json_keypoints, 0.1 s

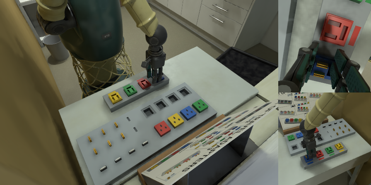R 571 67 70, -1 0 -100, -100 4 1, 34. Camera 1062 -315 705, -55 32 -77, 55 84 -4
{"arm": {"points": [571.8, 67.9, 190.0, 597.9, 66.3, 69.8, 543.7, 68.3, 70.2]}}

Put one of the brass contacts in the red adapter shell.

{"arm": {"points": [572.0, 67.8, 207.5, 598.4, 66.3, 87.3, 544.1, 68.3, 87.7]}}
